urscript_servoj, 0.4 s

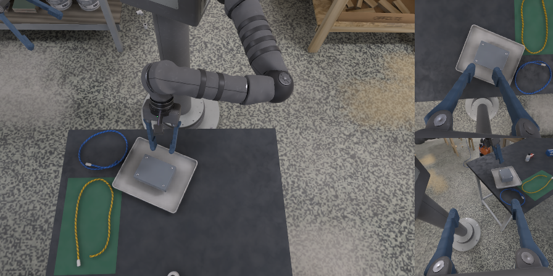R joints 30 52 7 123 -102 117 -71, 388 -227 297, 8 83 -56, 100 -6 5, 124. L joints 75 46 -66 116 -163 126 28, 558 225 160, 40 10 -91, 19 -98 -2, 42. Camera 812 436 1035, -35 -10 -93, -36 93 4
servoj([0.5236, 0.9146, 0.1297, 2.1545, -1.7767, 2.0370, -1.2340]) # right
rq_move(0) # right
servoj([1.3108, 0.8057, -1.1562, 2.0329, -2.8388, 2.2011, 0.4932]) # left
rq_move(169) # left

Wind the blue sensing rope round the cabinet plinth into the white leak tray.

servoj([0.5194, 0.9129, 0.1345, 2.1551, -1.7759, 2.0355, -1.2341]) # right
servoj([1.5368, 0.4608, -1.4554, 1.7159, -2.6295, 2.1032, 0.8773]) # left
